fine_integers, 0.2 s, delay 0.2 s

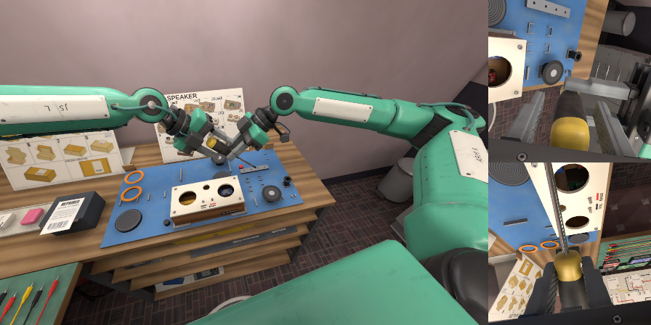R 519 -111 235, 5 71 -70, -100 7 0, 27. L 522 -87 256, -5 -71 -70, -4 -70 71, 55. Base. Camera 133 -27 574, 68 -23 -70, -32 -95 0
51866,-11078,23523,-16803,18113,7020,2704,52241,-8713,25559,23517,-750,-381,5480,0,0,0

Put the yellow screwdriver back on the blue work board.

51870,-11078,23552,-16804,18108,7020,0,52356,-6916,27301,23517,-750,-380,5480,0,2,3
